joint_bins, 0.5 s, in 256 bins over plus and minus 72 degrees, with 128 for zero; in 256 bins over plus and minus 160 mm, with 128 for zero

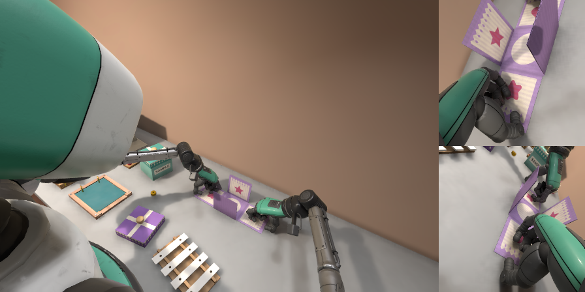R joints 50 25 -43 61 86 -75 -76, 543 -107 -1, 0 11 -99, 1 99 11, 18, tips 16 23 107, 17 70 108, 6 44 74, -10 41 66, -21 39 60. L joints 55 36 -62 80 62 -58 -7, 555 133 -1, -11 10 -99, -72 68 15, 16, tips 17 -24 107, 18 -67 106, 6 -43 74, -10 -40 66, -21 -39 60. Torso joints 274. Base. Camera 53 -205 628, 73 42 -54, 53 -85 6

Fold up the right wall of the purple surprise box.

129 131 130 135 137 126 131 47 129 128 127 128 128 128 128 128 128 128 128 128 128 128 128 128 128 128 128 128 128 128 53 128 128 128 127 125 130 128 128 128 128 128 128 128 128 128 128 128 128 128
